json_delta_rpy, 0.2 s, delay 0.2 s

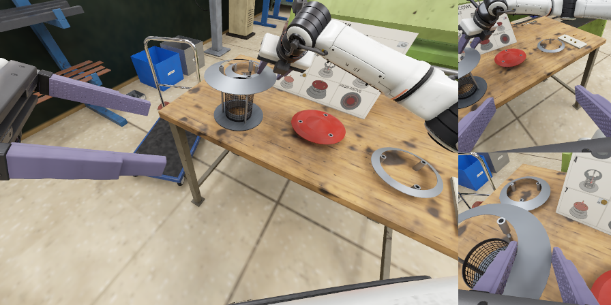R 718 -219 182, 72 -3 -69, -26 -94 -23, 56. L 348 79 298, 20 -83 -52, -95 -29 8, 128. Base. Camera 147 -10 473, 64 -8 -76, -13 -99 0

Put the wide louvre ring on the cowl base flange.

{"right": {"position": {"x": 0.7, "y": -0.5, "z": -15.8}, "grip": 0.39}}
